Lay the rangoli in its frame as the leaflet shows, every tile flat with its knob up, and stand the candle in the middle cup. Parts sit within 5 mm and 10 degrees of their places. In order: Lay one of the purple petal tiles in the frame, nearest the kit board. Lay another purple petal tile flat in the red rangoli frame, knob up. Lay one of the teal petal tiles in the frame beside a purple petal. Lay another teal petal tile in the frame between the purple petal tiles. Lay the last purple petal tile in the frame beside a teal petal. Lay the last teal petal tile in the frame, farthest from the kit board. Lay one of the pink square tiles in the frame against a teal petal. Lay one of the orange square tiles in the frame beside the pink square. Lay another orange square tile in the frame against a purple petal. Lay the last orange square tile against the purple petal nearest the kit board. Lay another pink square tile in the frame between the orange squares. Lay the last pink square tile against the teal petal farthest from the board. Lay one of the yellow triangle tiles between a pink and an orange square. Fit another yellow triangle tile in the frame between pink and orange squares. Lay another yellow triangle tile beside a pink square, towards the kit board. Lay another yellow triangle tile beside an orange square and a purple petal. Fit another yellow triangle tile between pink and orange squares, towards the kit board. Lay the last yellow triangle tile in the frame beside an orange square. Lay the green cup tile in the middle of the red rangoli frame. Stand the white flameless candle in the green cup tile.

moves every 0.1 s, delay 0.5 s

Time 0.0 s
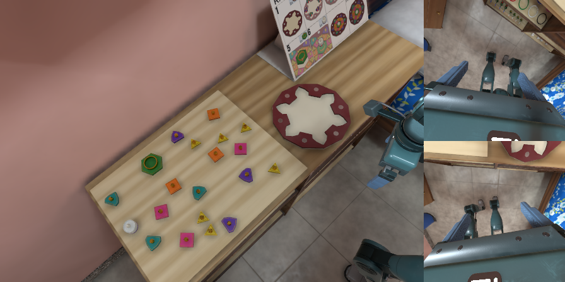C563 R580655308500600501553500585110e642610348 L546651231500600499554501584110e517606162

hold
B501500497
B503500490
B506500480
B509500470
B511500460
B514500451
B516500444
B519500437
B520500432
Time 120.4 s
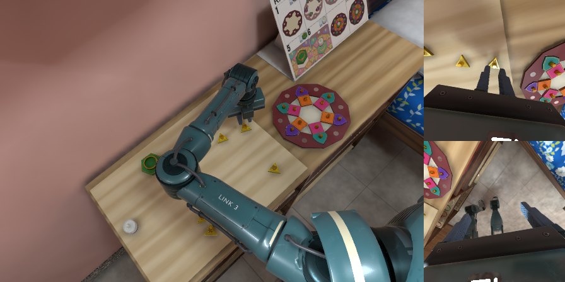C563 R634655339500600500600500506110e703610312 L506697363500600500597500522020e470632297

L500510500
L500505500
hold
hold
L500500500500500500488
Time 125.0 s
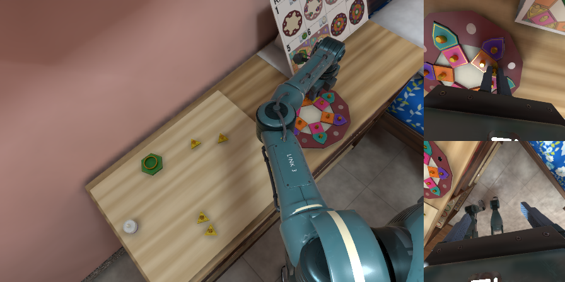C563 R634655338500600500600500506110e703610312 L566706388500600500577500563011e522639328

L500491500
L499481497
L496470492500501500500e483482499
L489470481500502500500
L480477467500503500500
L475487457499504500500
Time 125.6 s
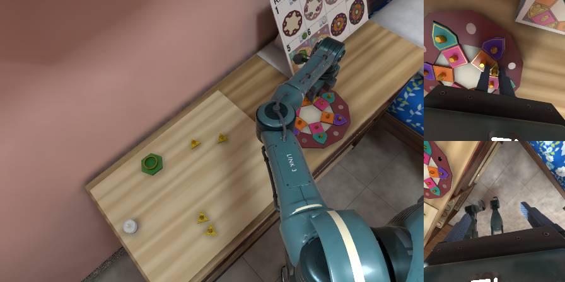C563 R634655339500600500600500506110e703610312 L566706388500600500577500563020e521639328

L473494453499504500500
L474499453500503500500
L474501453499503500500
L473501452499504500500e463497470
L472501452499504500500e465496467
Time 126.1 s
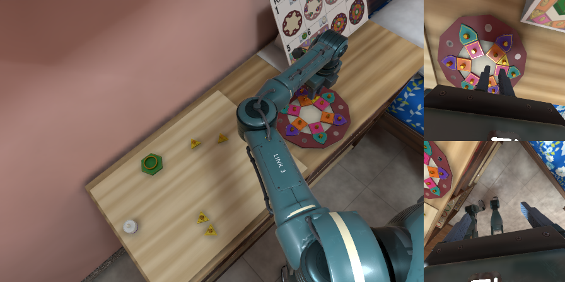C563 R634655339500600500600500506110e703611312 L560693377500600501580500561020e502632324

L473501453499503500500e465497463
L473502452499503500500
L474503455499504500500
L476505458499504500500
L482509468499503500500
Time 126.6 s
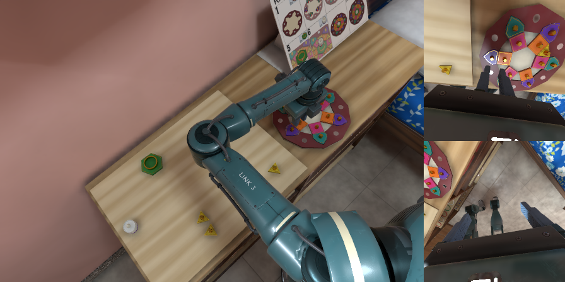C563 R634655339500600500600500506110e703610312 L544691352500600501584500555020e479631308

L489512481500503501500
L495511492
L498507498
L500503500
hold
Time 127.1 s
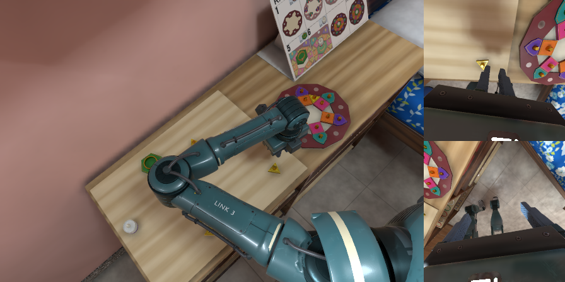C563 R634655338500600500600500506110e703610312 L529693329500600500587500549020e464631288

hold
hold
L500505500
L500511500
L500516500
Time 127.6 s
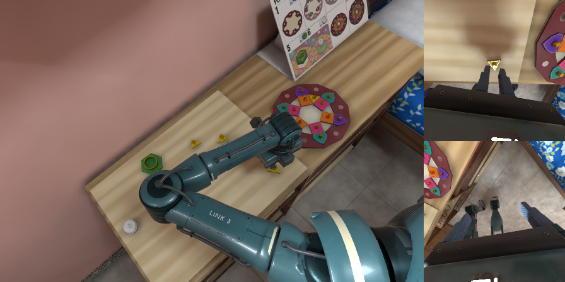C563 R634655339500600500600500506110e703610312 L527697325500600500588500547020e463632286

L500517500
L500515500
L500511500
hold
L500501500
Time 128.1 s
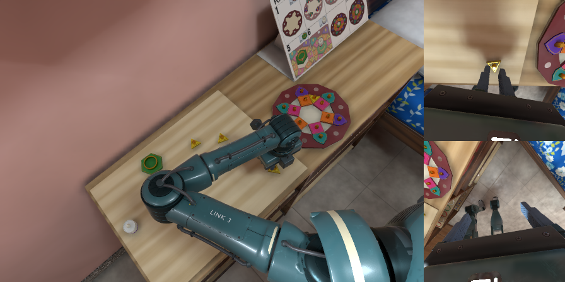C563 R634655339500600500600499506110e703610312 L527701325500600500588500547020e464633286

hold
hold
L500500500500500500488
hold
hold
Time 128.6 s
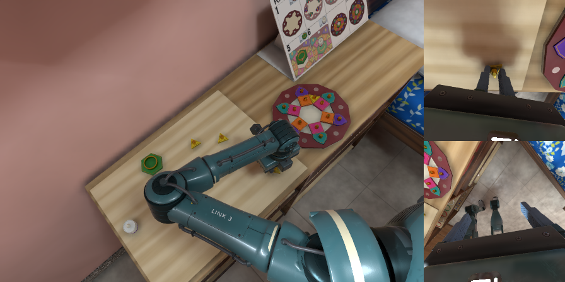C563 R634655339500600500600499506110e703610312 L527706325500600500588500547020e464635287

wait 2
L500500500500500500497
L500497500500500500497
L500492500500500500497
L501484503500500500497
L503475509499501500497e502488508
L507472520500502499497
L512475532500502500497
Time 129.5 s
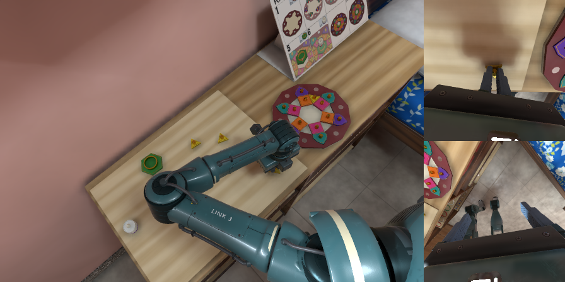C563 R634655339500600500600499506110e703610312 L527705325500600500588500547011e464635287

L515482541500502500497
L516490546500502500497
L516495546500502500497
L517498547500502500497
L517500547500502500497e529498531
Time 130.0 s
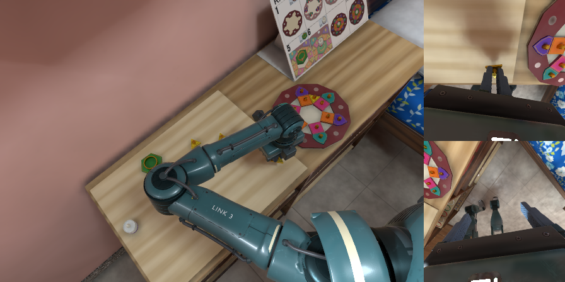C563 R634655338501600500600499506110e703610312 L532692336500600500589500545011e467631293

L517501547501502500497
L516502547501503500497
L516507547501503500497
L514513542501502500497
L511518533501502500497
